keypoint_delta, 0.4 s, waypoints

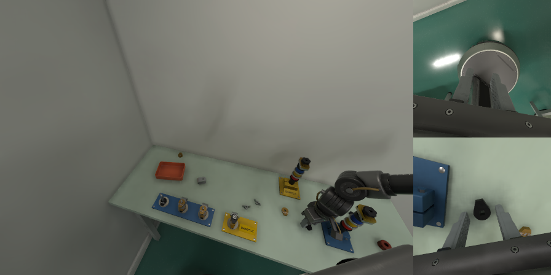R 443 726 248, 0 100 0, -98 0 -17, 44. L -283 729 -1, 0 100 0, 74 0 67, 30. Base. Camera 747, 0 67 74, 100 0 0

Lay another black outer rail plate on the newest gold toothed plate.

R500509500457501491544500506 L500500500
